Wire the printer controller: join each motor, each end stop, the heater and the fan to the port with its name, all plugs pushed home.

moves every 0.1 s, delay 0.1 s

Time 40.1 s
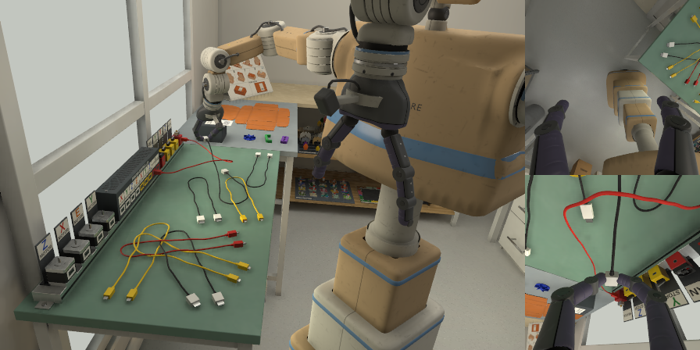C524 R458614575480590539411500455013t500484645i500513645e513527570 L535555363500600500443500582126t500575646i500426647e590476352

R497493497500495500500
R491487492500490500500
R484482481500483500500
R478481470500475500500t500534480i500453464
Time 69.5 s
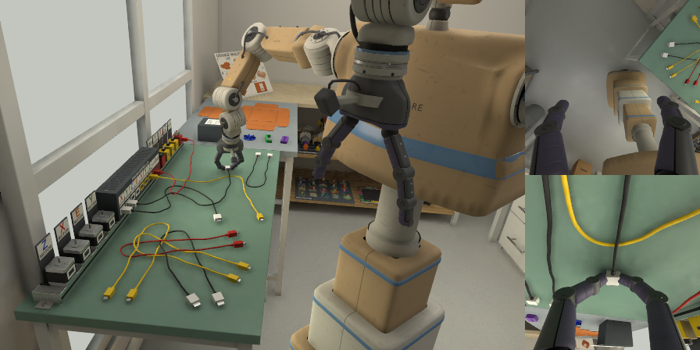C524 R478641575491590543402501479013t500486645i500515645e504530565 L535555363500600500443500582126t500575646i500426647e590476352

R499472497500494501500t500530483i500459473
R495467485500486501500t500525487i500465480
R491467473500479500500t500522490i500469484
R485472460500472500500t500526487i500464479
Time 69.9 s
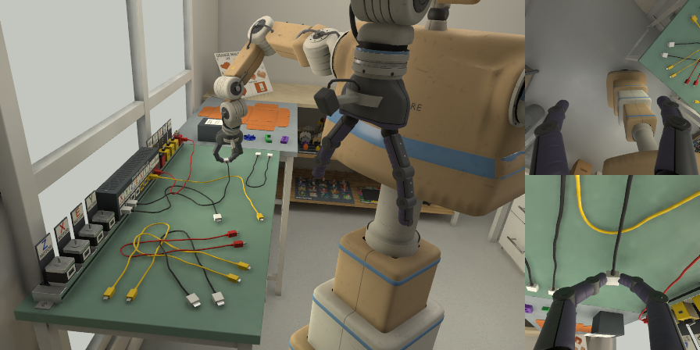C524 R476630571484590541406500465013t500485645i500515646e510524569 L535555363500600500443500582126t500575646i500426647e590476352

R481478451500468500500t500529484i500460474
R479484446500466500500t500533480i500456469
R479488446500466500500t500536477i500453464
R478491445500466500500
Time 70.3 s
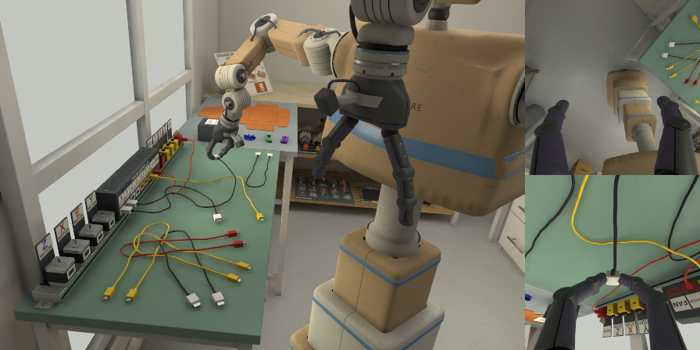C524 R467622549468590529433500426013t500485645i500515646e507525567 L535555363500600500443500582126t500575646i500426647e590476352

R478493446500467501500
R478494444500468501500t500531482i500457471
R478495445500472500500t500529484i500460474
R477497445500479500500t500524488i500466480
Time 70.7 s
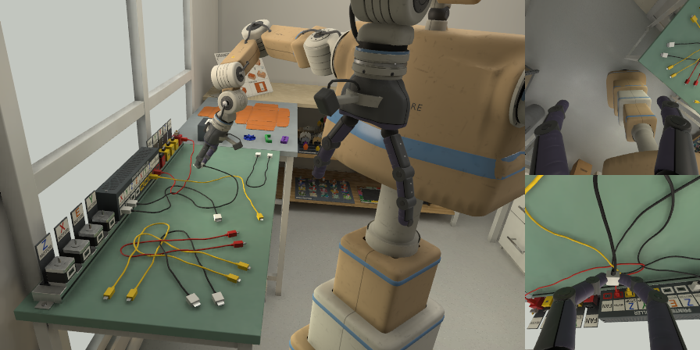C524 R458620525458590512474500403013t500486645i500515646e499530561 L535555363500600500443500582126t500575646i500426647e590475352

R476498444499487500500t500518492i500474487
R476500443499493501500e461517458
R477501445e462514451
R475501445
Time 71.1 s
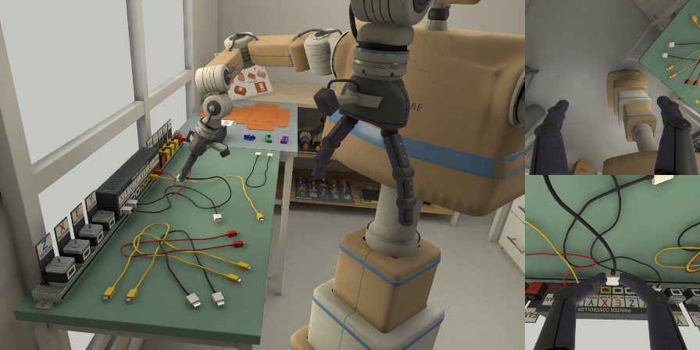C524 R448620500456590503492499400014t500485646i500515646e484537544 L535555363500600500443500582126t500575646i500426647e590476352

R476504445t500521490i500471485e470509443
R476507446e476506443
R475509448t500524488i500466481
R475514453t500528485i500462476
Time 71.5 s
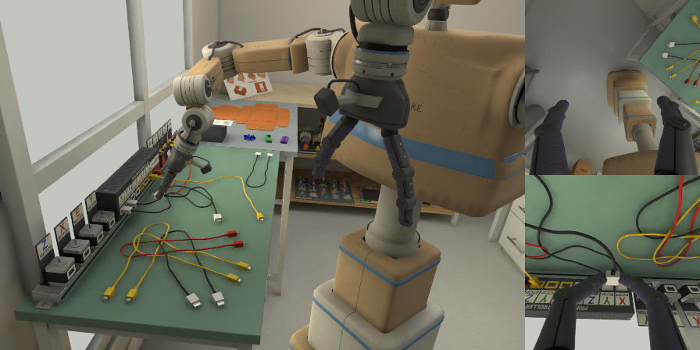C524 R438623476456590503492500400014t500485646i500515646e474541520 L535555363500600500443500582126t500575646i500426647e590475352

R476518459t500531482i500458471
R482517472t500534479i500454466
R489513485t500537476i500451461
R495507494
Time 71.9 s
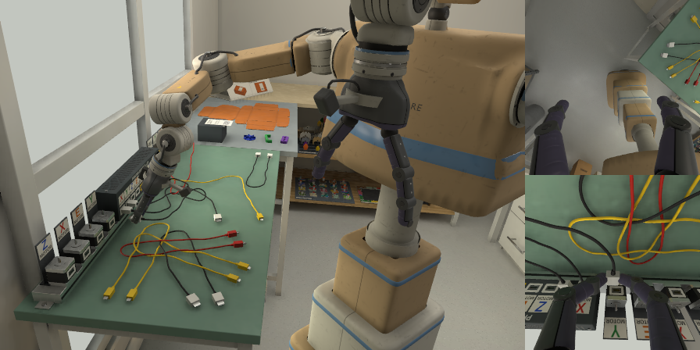C524 R428630461456590504492500400013t500486645i500515646e473546505 L535555363500600500443500582126t500575646i500426647e591475352

Rt500534478i500452464
Rt500529483i500458472
Rt500524487i500465479
Rt500518492i500472486
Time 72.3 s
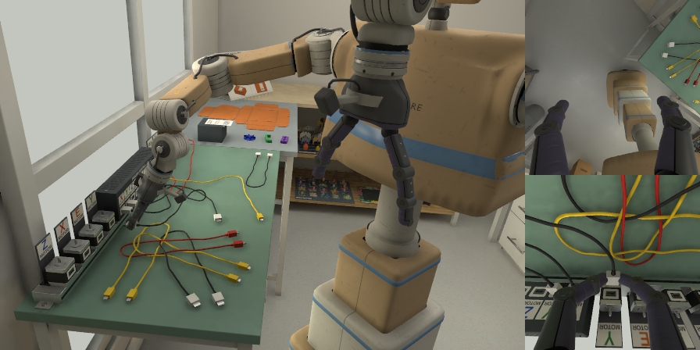C524 R428632460456590503492500400013t500486645i500515646e474546505 L535555363500600500443500582126t500575646i500426647e591475352

Ri500473487
R498498501500500501500t500518492
R491498503500500503500
R487498504500499504500
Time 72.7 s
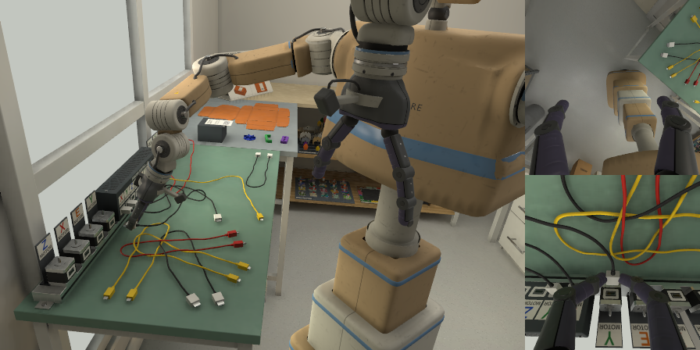C524 R426632460455589503492499400014t500485646i500515646e474546505 L535555363500600500443500582126t500575646i500426647e590475352

R487498503
R491497502
R495497500
R498498500
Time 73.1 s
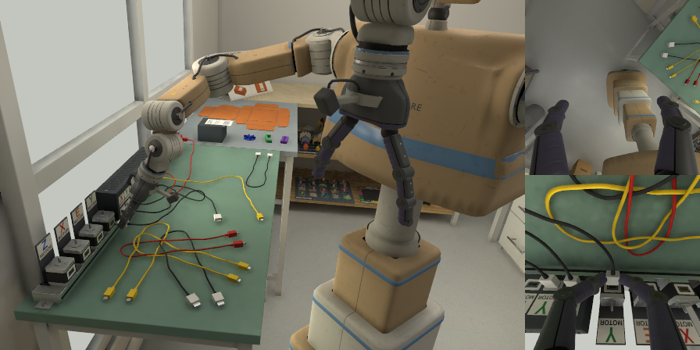C524 R421632461453588503493499400014t500485646i500515646e474546505 L535555363500600500443500582126t500575646i500426647e591475352

R499498500
R499498500
R499498500
R498498501
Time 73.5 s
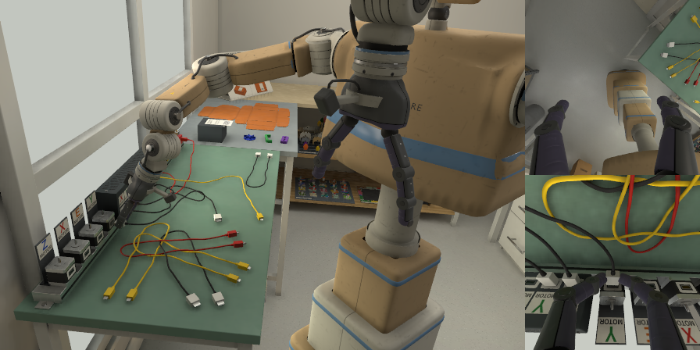C524 R420632461453588503493499400014t500485646i500515646e474546504 L535555363500600500443500582126t500575646i500426647e591475352

R497499501t500520491i500471485
R496499502t500524488i500466480
R495499503t500528485i500461476
R493498503t500531482i500457471
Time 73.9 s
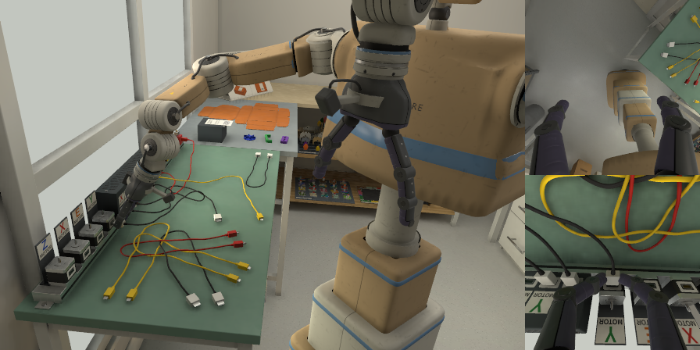C524 R419632461453588502493499400013t500485646i500515646e474546504 L536555363500600500443500582126t500575646i500426647e590475352

R491498503t500534479i500454466
R490499503t500536476i500451461
R489499504t500537475
R491499504t500536476
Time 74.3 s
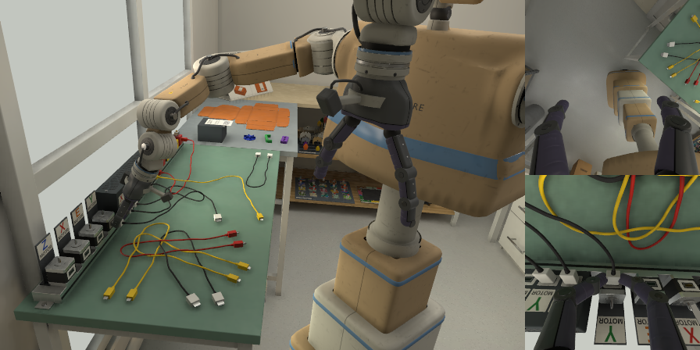C524 R417632461453588502493499400013t500486645i500515645e474546503 L536555363500600500443500582126t500575646i500426647e590475352

hold
hold
hold
R497498502500501501500t500520490i500470485
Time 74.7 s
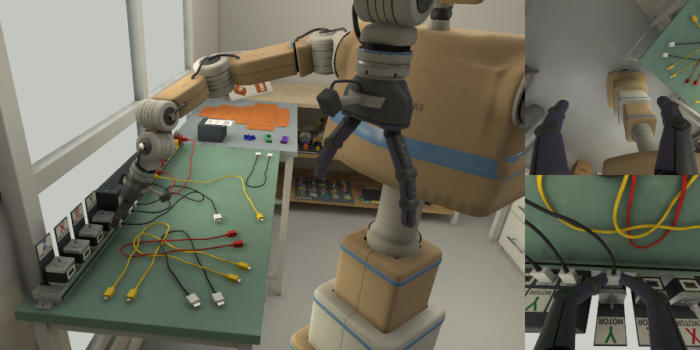C524 R417632461454589502494499400012t500486645i500515645e474546503 L536555363500600500443500582126t500575646i500426647e590475352

R501498501500500500500t500500501i500499500
R502499500t500498500i500502500
R502498501t500497500i500503500
R503495501t500497499i500503500
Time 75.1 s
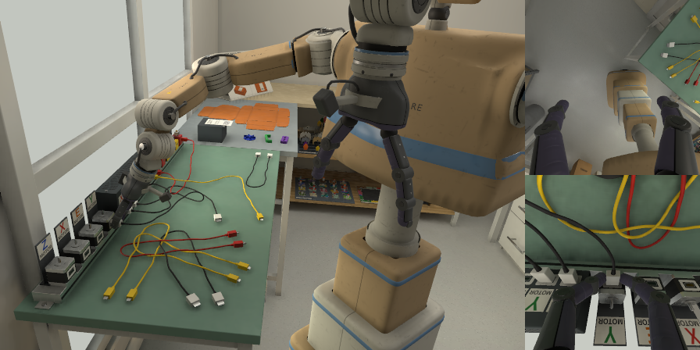C524 R417632461454589502494499400019t500483645i500518646e474546503 L535555363500600500443500582126t500575646i500426647e590475352

R506490500
R514483499
R524477497t500498500i500501500
R535477495t500498501
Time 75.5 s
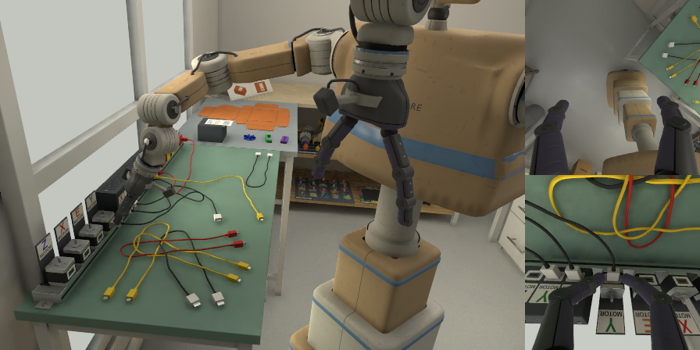C524 R422626461454589502494499400023t500481645i500520646e473544507 L535555363500600500443500582126t500575646i500426647e591475352

R541481494t500498501i500501500e498491502
R535489496e498491496
R526495497e498492493
R514498498t500499500
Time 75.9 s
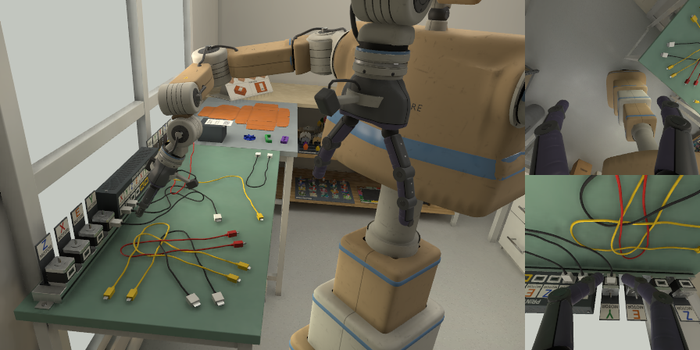C524 R436621459453588502494499400026t500479646i500521646e472540507 L535555363500600500443500582126t500575646i500426647e591475352

R506498500
hold
hold
B500500501
B500496510
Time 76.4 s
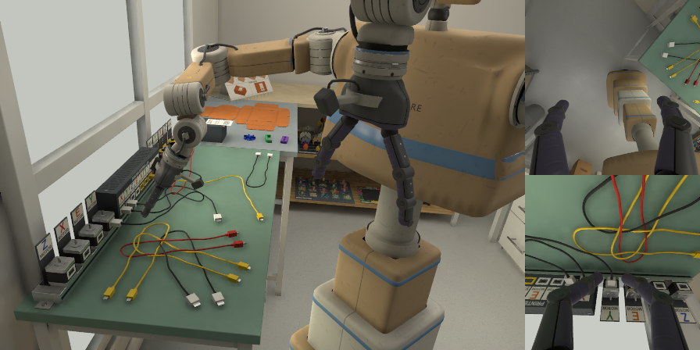C524 R437621459454589502494499400027t500478646i500521646e472540507 L535555363500600500443500582126t500575646i500426647e591475352

B499489527
B499482544
B499477556
B499475561
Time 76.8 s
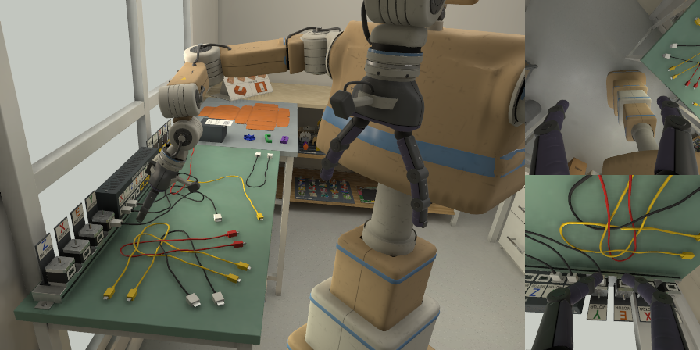C524 R434621449454589498503499400027t500478646i500521646e462540498 L541555363500600500435500576126t500575646i500426647e598475359

B499477556
B499481545
B499488528
hold
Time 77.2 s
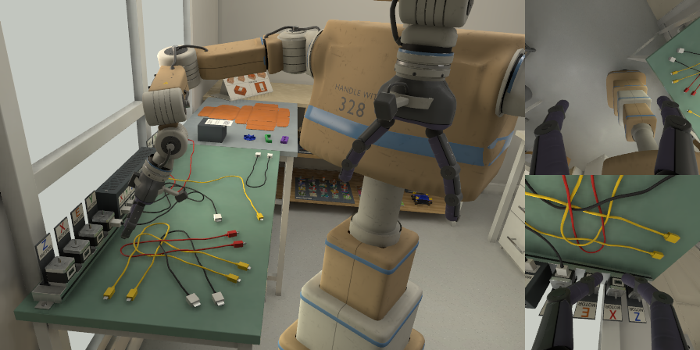C524 R431621434455589491518499402027t500478646i500521646e453540488 L549555364500600500424500565126t500575646i500426647e606475368

hold
hold
hold
hold
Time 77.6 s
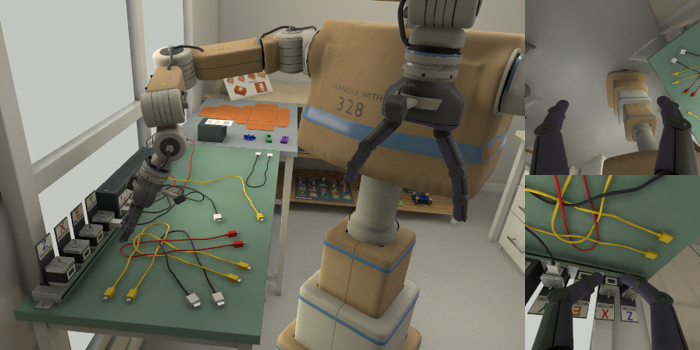C524 R431621433455589491519499402027t500478646i500521646e453540488 L550555364500600500424500565126t500575646i500426647e606475368

R501499497500494500500
R500499492500487500500 L502499500
R499500487500478500500
R499502482500470500500
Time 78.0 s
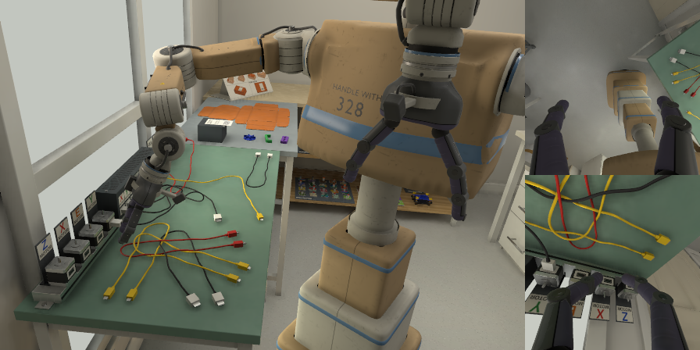C524 R431621430456589485532499405027t500478646i500521646e452540491 L550555364500600500424500565126t500575646i500426647e606475368

R498503479500464499500
R497504477500461499500
R497506477500461500500
R497507478500462500500e501500494
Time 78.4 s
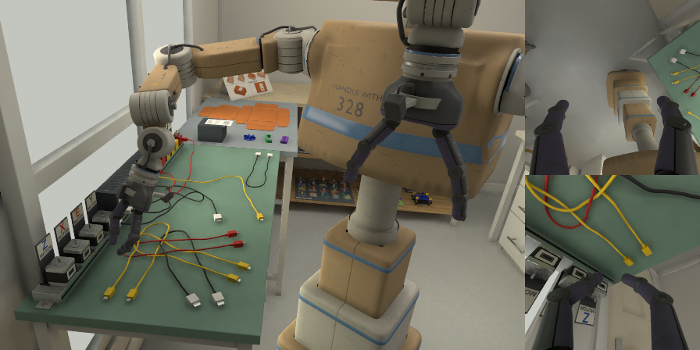C524 R430624421471590466575500434027t500478646i500521646e452540495 L550555364500600500424500565126t500575646i500426647e606475368

R497510481500462500500e501500485
R497511484500465500500
R499510489500473500500
R500505494500483501500
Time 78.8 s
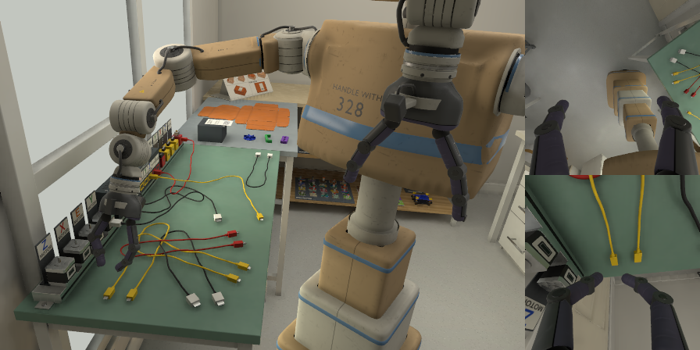C524 R429629412492590457598500480027t500478646i500521646e453541488 L550555364500600500424500565126t500575646i500426647e606476368

R502502498500491501500
R502499500
hold
hold
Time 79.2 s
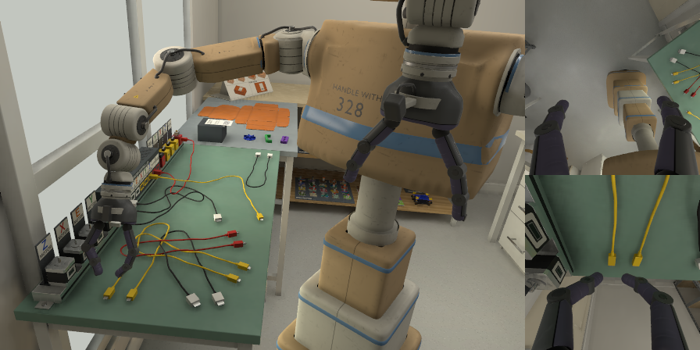C524 R429631411496590456600500492027t500478646i500521646e453541487 L550555364500600500424500565126t500575646i500426647e606475368

R501506500500501500500
R500514500500502500500
R500520499500502500500
R500523500500502500500
